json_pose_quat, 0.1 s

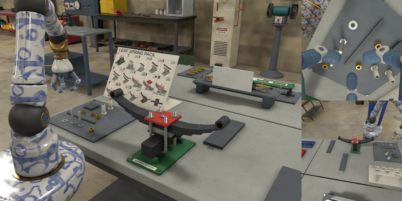R 379 275 1020, -1 -1 -100, 100 10 -1, 36, tips 0 -26 132, 23 13 133, -23 13 132. Base. Camera -306 -750 1441, 73 57 -38, 61 -79 -2
{"arm": {"position": [0.379, 0.275, 1.020], "rotation": [0.000, 0.672, 0.740, -0.007], "gripper": 0.036, "thumb": [0.000, -0.026, 0.132], "index": [0.023, 0.013, 0.133], "middle": [-0.023, 0.013, 0.132]}, "base": [0.000, 0.000, 0.000]}

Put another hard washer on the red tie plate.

{"arm": {"position": [0.371, 0.293, 0.972], "rotation": [0.001, 0.656, 0.754, -0.002], "index": [0.022, 0.013, 0.132], "middle": [-0.022, 0.013, 0.132]}}
